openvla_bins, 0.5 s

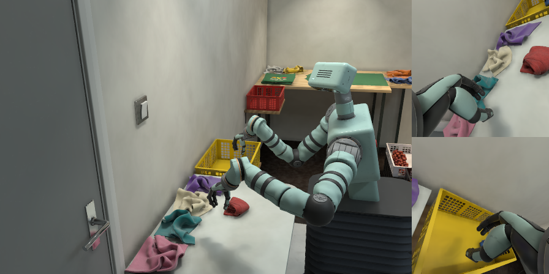R 165 68 1974, -3 90 43, -57 -37 73, 40, tips 13 13 104, 18 65 105, 4 66 105. L 52 247 1429, 4 93 37, 80 19 -57, 29, tips 13 -18 104, 18 -60 105, 3 -60 105. Base. Camera 997, -3 -93 -36

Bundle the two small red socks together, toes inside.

125 152 66 132 107 124 128 128 128 128 128 128 128 128 128 128 128 128 128 128 128 128 93 128 128 128 128 128 128 128 128 128 128 128 128
